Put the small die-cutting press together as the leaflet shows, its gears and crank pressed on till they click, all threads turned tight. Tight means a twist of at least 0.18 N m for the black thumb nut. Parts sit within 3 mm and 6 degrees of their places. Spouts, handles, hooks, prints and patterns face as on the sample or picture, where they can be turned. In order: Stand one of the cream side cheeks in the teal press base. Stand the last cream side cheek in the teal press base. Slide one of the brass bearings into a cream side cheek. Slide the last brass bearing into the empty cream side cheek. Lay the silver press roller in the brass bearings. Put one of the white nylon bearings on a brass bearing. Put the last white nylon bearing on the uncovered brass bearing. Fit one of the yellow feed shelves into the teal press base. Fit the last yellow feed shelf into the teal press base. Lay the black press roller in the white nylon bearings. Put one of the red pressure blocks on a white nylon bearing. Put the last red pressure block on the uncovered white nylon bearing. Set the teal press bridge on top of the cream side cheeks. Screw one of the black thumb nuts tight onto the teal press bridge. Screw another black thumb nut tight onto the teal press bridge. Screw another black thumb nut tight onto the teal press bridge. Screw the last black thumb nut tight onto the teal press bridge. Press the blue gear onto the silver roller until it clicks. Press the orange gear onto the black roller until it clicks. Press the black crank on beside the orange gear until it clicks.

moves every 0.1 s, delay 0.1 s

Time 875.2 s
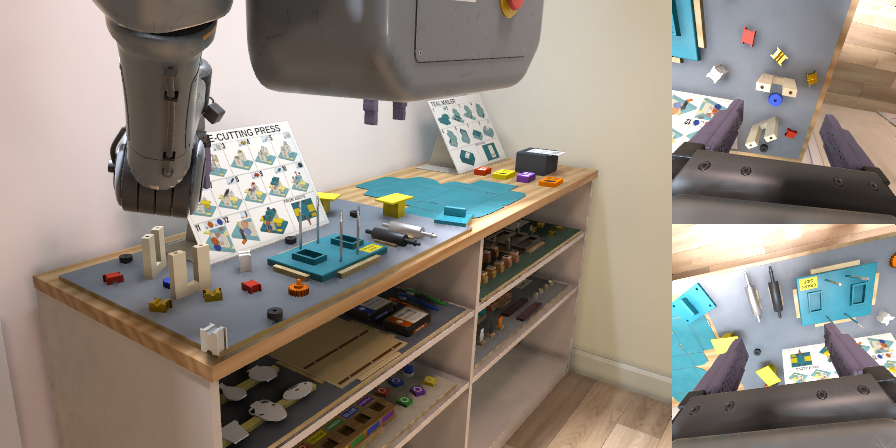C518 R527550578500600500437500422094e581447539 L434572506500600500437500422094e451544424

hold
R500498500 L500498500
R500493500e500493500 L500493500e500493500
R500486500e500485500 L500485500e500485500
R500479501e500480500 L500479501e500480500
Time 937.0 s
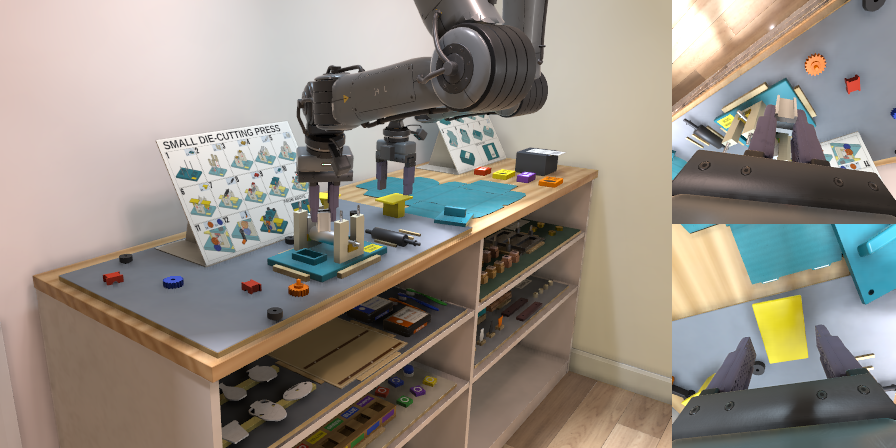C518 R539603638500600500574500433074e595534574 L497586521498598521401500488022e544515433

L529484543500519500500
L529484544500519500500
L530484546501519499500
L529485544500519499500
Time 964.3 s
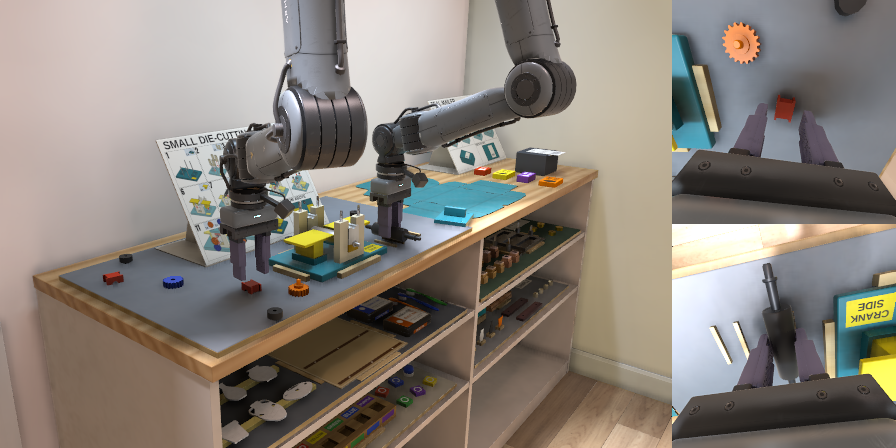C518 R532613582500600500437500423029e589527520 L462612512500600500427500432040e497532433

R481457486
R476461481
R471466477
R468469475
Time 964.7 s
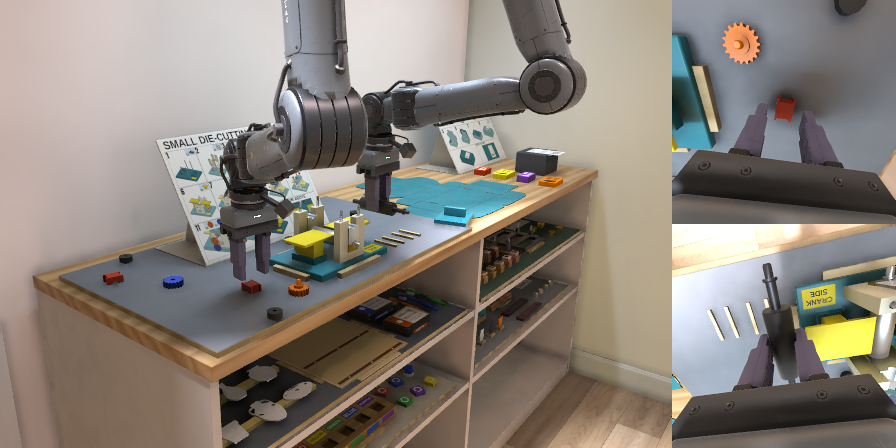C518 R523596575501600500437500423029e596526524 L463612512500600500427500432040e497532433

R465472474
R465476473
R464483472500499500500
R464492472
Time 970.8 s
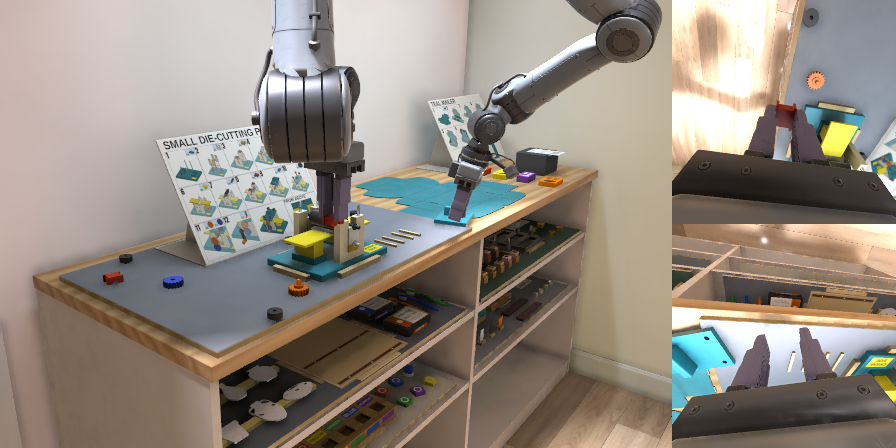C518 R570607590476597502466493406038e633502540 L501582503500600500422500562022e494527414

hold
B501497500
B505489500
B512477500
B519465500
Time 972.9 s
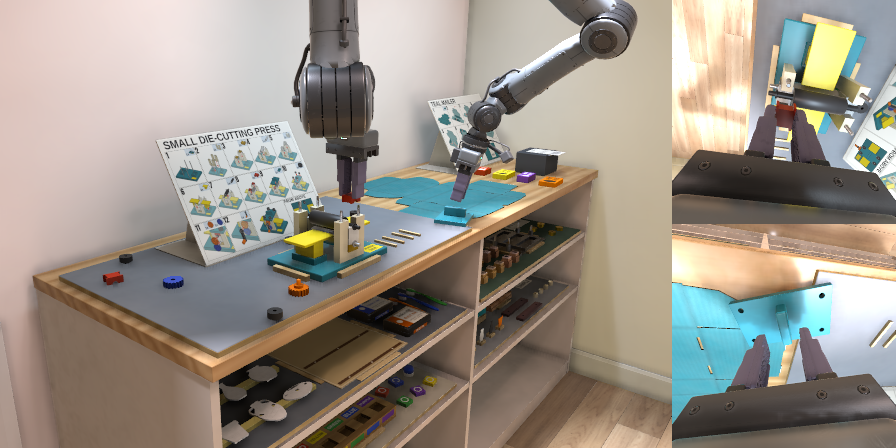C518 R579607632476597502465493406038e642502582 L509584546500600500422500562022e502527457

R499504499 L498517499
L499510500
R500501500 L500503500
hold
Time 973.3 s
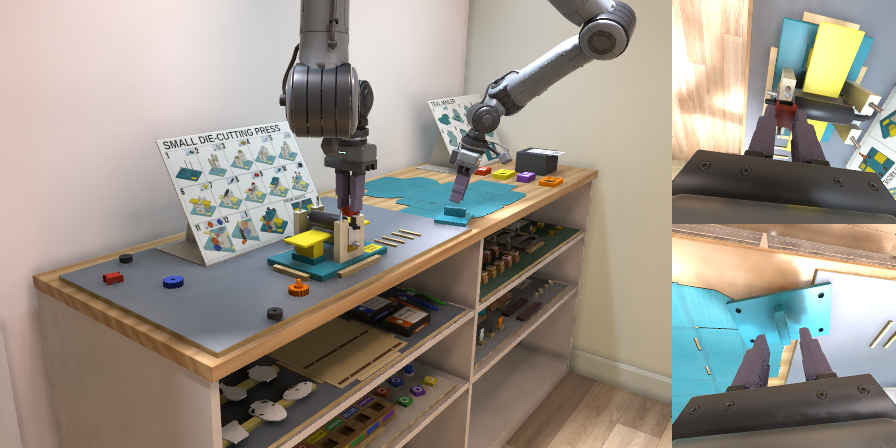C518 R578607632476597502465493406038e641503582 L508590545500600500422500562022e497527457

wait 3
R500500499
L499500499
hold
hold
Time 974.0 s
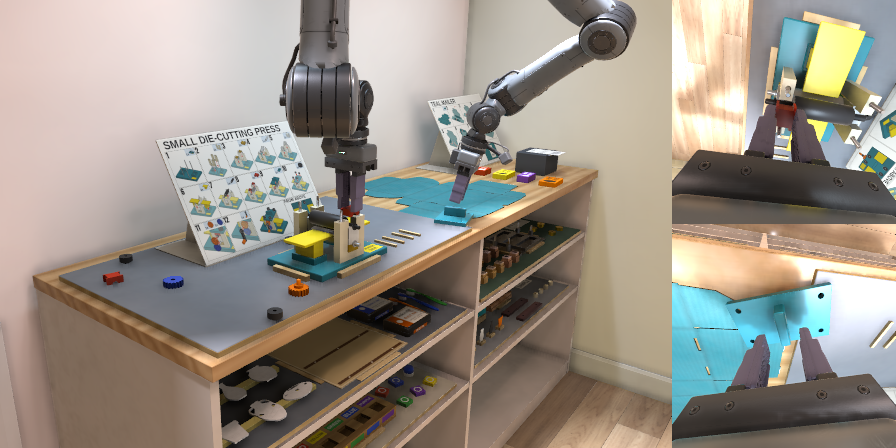C518 R578607632476597502465493406038e641503582 L508590545500600500422500562022e497527457

hold
L500503499500501499500
L500506498
L500507499
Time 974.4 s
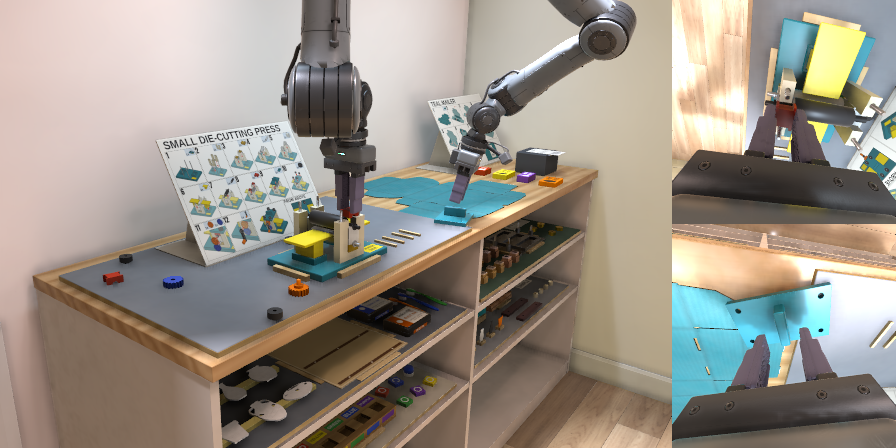C518 R578607632476597502465493406038e641503582 L508591545501600500422500563022e498527457

L499506500
L500504500
hold
hold
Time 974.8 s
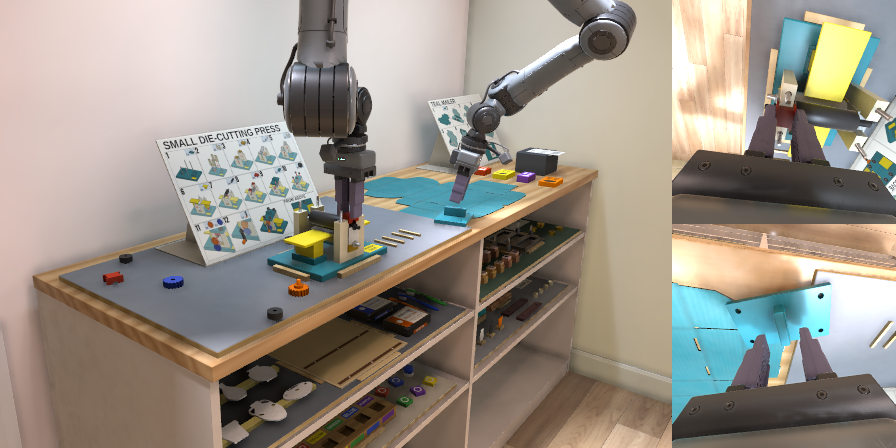C518 R578607632476597502465493406038e641503582 L508593545501600500422500563022e497527457

hold
L500502500
L500504500500500500511
hold
hold
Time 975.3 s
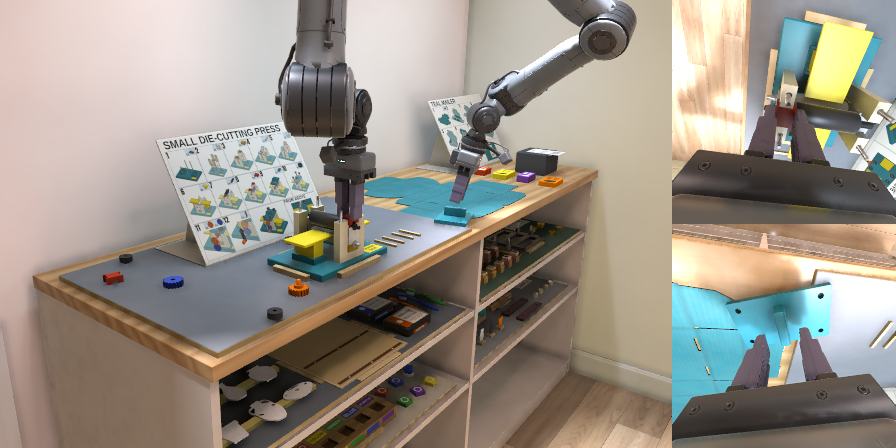C518 R578607632476597502465493406038e641503582 L508594545501600500422500563022e496527457

L500500500
hold
hold
L500499500
L498492500500499500500
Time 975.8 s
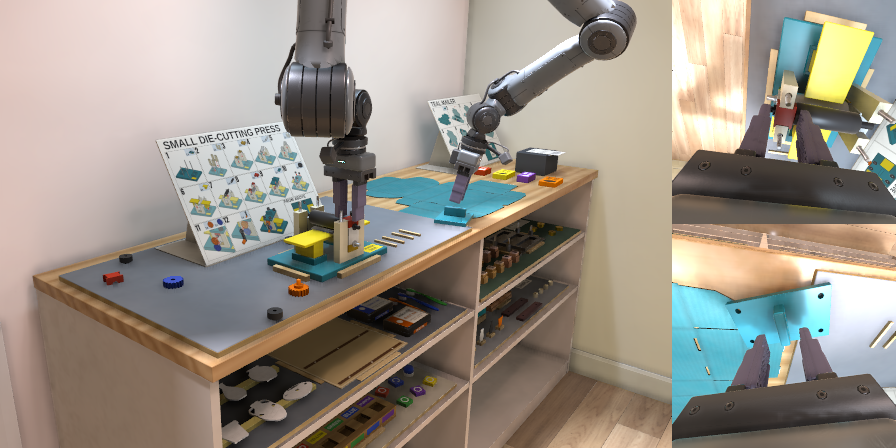C518 R578607632476597502465493406038e641503582 L508594545501600500422500563033e496527457

L494484499500496500507
L481480496500485500500
L465480493500474500500
L454489491500467500500
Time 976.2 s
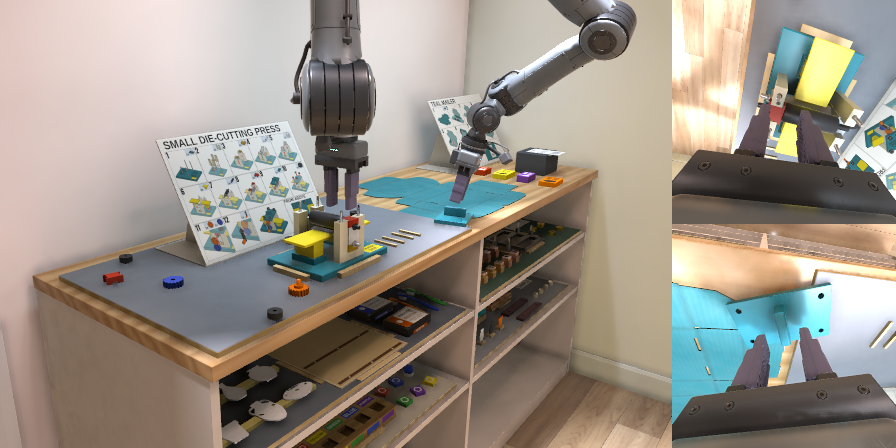C518 R578607632476597502465493406038e641503582 L502587544501600500413500550040e502526455

L449499490499463500500
L447506490499462501500
R500500500 L447510490500461501500
L447512490500461501500
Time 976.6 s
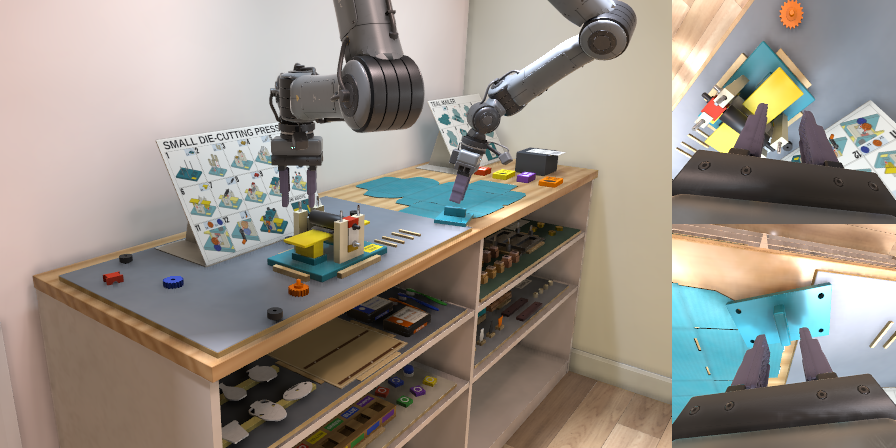C518 R578607632476597502465493406038e641503582 L483586540501600500400501505040e516524456

L448513490500462501500
L447513491500462501500
L447512491500462501500
L447512491500462501500
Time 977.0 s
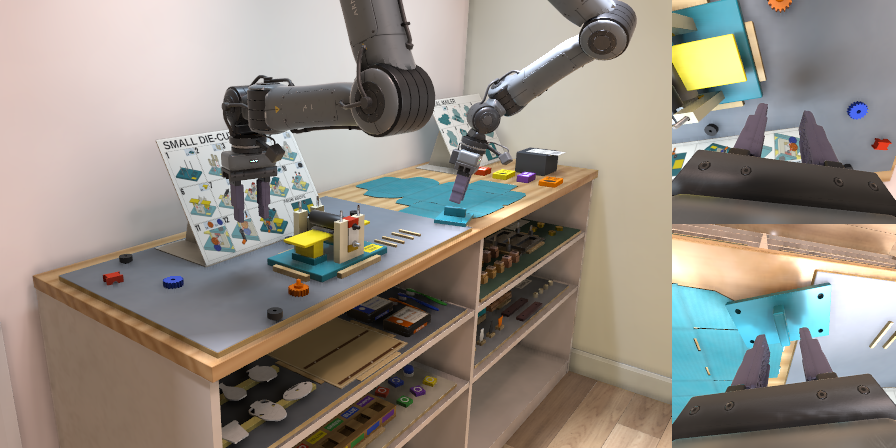C518 R578608632476597502465493406038e641503582 L460592535501600500414501449040e521528468

L447512491499462500500
L447512491499462500500
L447512491500462501500
L448513490500462501500
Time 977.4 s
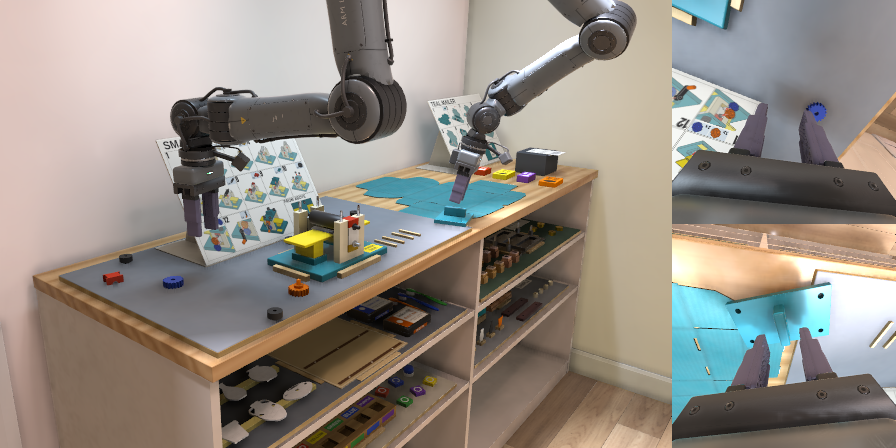C518 R578607632476597502465494406038e641503582 L435598529501600500463500407040e513532482

L448513490500462501500
L447513491499462501500
L448514491499463500500
L450515490500464501500
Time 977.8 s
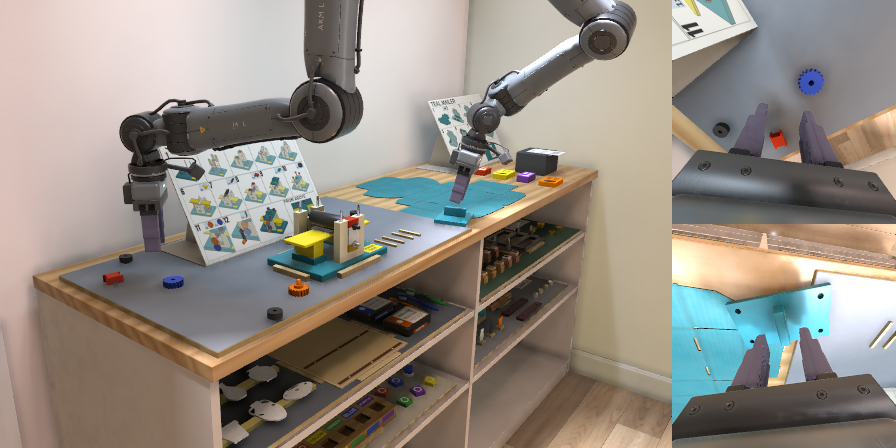C518 R578607632476597502465493406038e641503582 L412604525501600500520500402040e498534494

L454516491500467501500
L468516494499477500500
L481513497499487501500
L493508498500494501500
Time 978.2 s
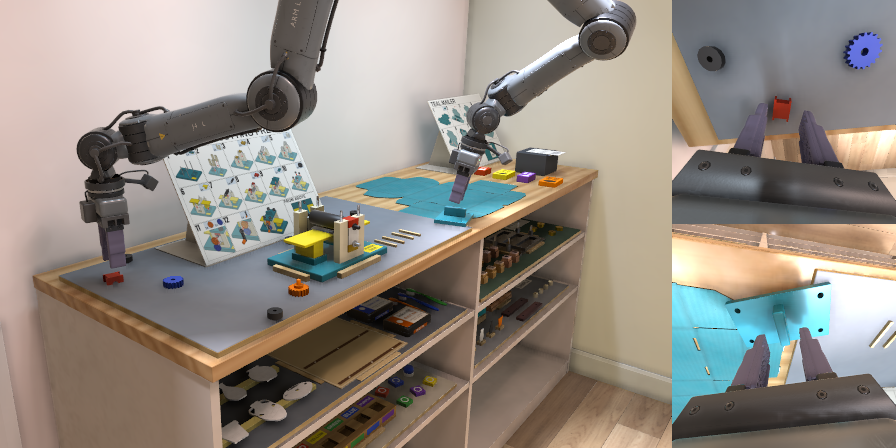C518 R578608632476597502465493406038e641503582 L395611521501600500559499419040e480531504

L499503500
hold
hold
L501504500
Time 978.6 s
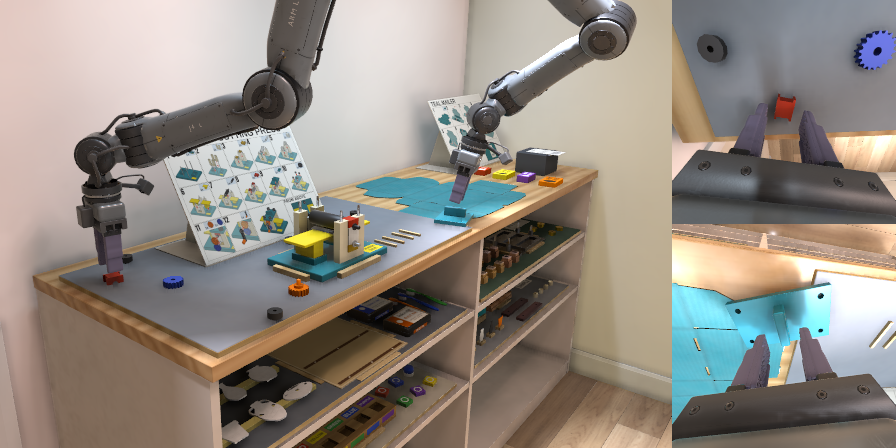C518 R578608632476597502465493406038e641503582 L394612521500600500561500421040e478530505

L501509501500501500500
L501511501
L501510501
L501506500
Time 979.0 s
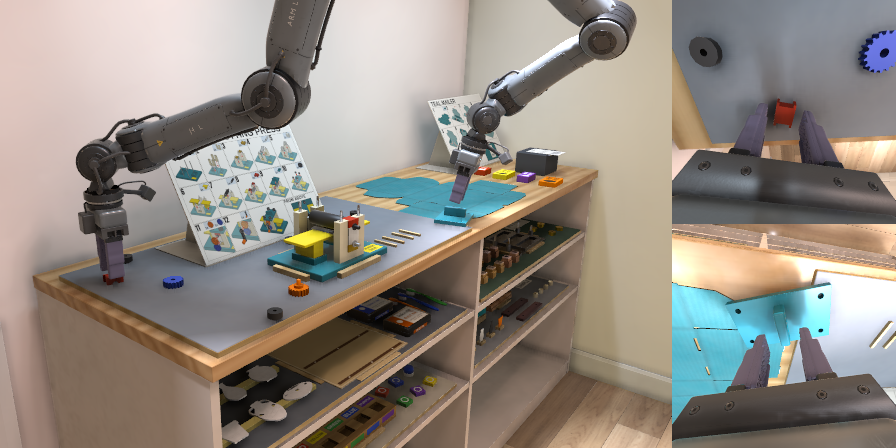C518 R578608632476597502465493406038e641503582 L395615522500600500561500420040e477530506

L500502500
hold
L500500500500500500460
hold
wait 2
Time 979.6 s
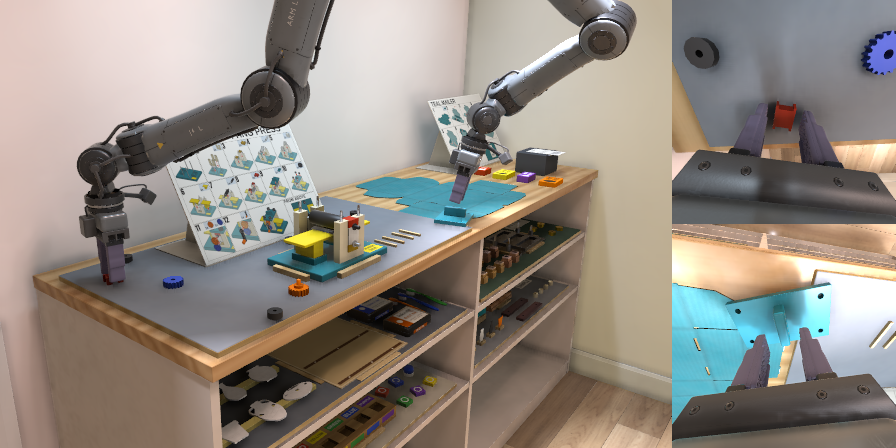C518 R578608632476597502465493406038e641503582 L395617522500600500561500420040e477529506

hold
hold
L502496501
L506490502
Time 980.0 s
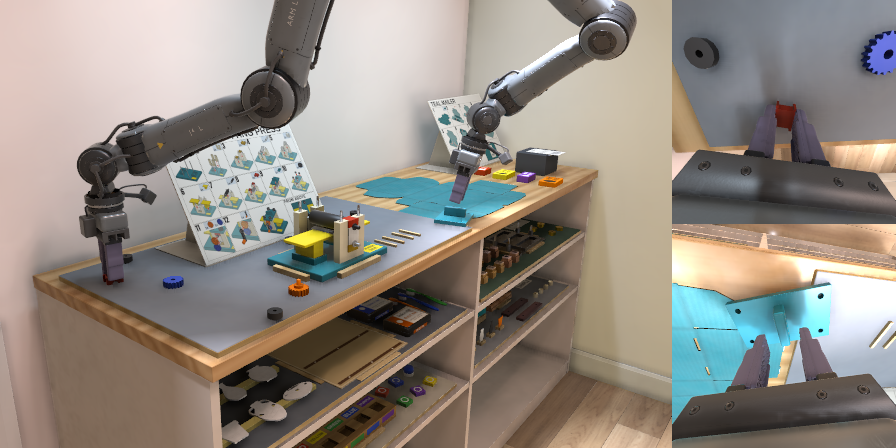C518 R578608632476597502465493406038e641503582 L395617522500600500561500420022e477530506

L516484506500499500500
L529478513500498500500
L539477518500497500500
L544478519499497500500
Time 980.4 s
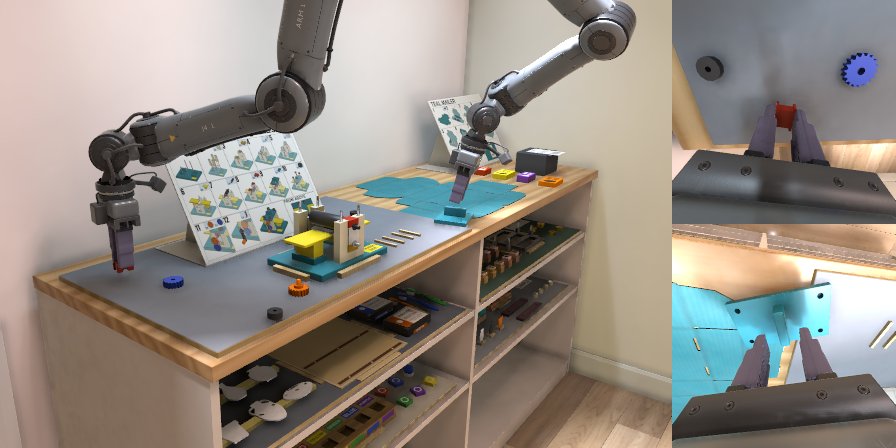C518 R578608632476597502465493406038e641503582 L400612524500600500561500421022e485532504

L546480519500497499500
L547481520500496499500
L547482521500496500500
L547483520500496500500
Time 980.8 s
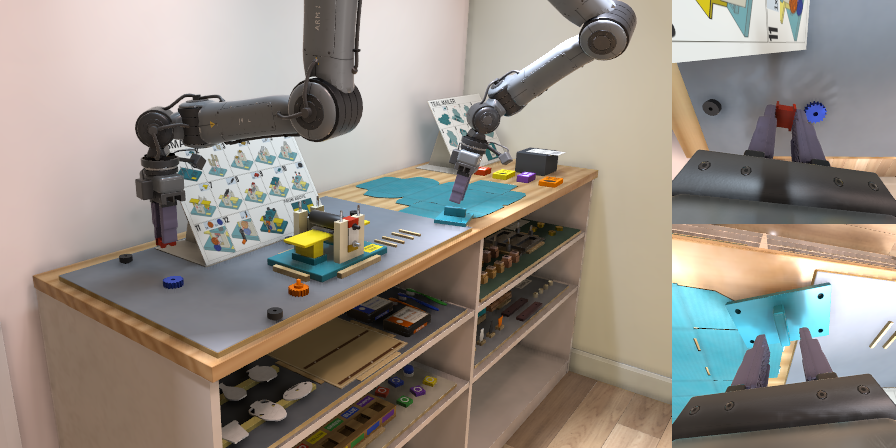C518 R578608632476597502465493406038e641503582 L421601533500600500566500425022e498534495

L547483520500496499500
L546482521500497499500
L546482520500497499500
L547483520500496499500
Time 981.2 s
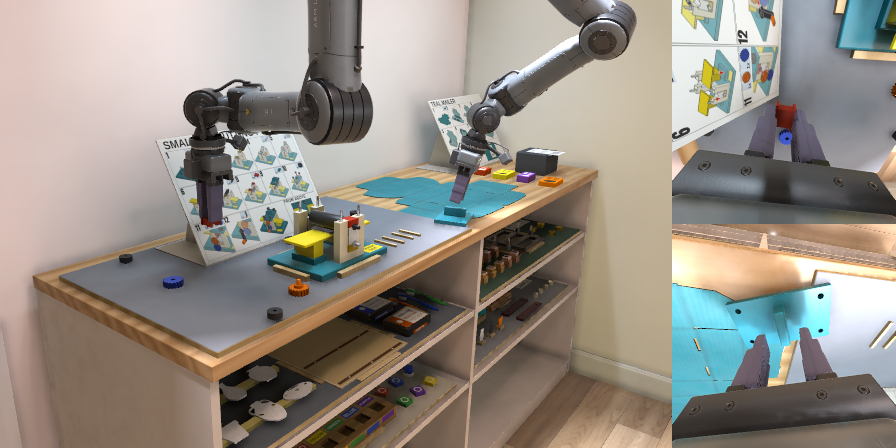C518 R578608632476597502465493406038e641503582 L442593542499600500570500428022e500533482

L547483520500496499500
L546483521501497500500
L547485521501497500500
L548488521500496499500
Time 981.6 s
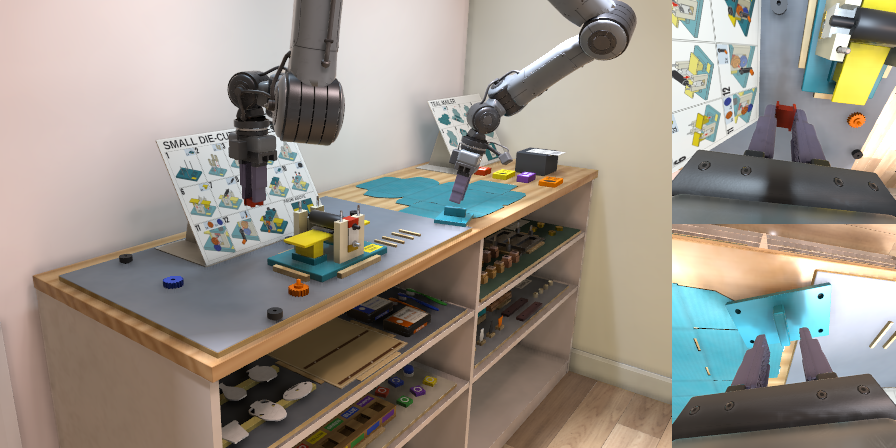C518 R578608632476597502465493406038e641503582 L460586550500600500573500432022e490531473

L545496520500496499500
L542508518500497500500
L533516514500498500500
L516518508
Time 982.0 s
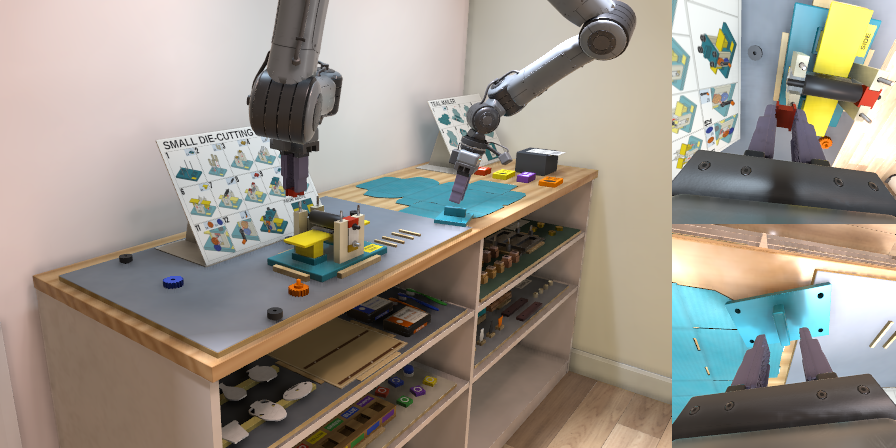C518 R578608632476597502465493406038e641503582 L482584560500600500577500436022e484531477

L505514503500499500500
hold
L499501500
hold
